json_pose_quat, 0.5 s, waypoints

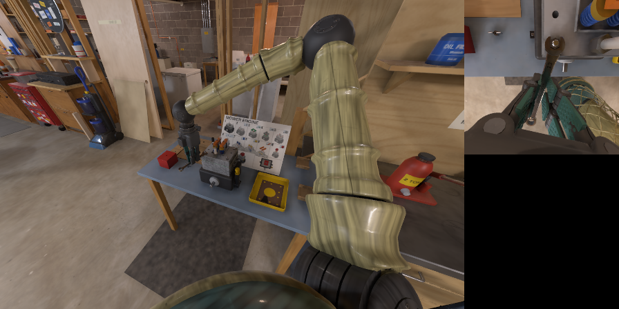R 703 -193 214, -1 0 -100, -95 -32 1, 13. Base. Head -32 38. Camera 123 -47 681, 67 -42 -62, -53 -85 0
{"arm": {"position": [0.703, -0.193, 0.214], "rotation": [0.001, 0.813, -0.582, -0.004], "gripper": 0.013}, "base": [0.000, 0.000, 0.000], "head": [-0.560, 0.663]}

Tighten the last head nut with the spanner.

{"arm": {"position": [0.749, -0.191, 0.214], "rotation": [0.001, 0.616, -0.788, 0.001], "gripper": 0.000}, "head": [-0.557, 0.662]}
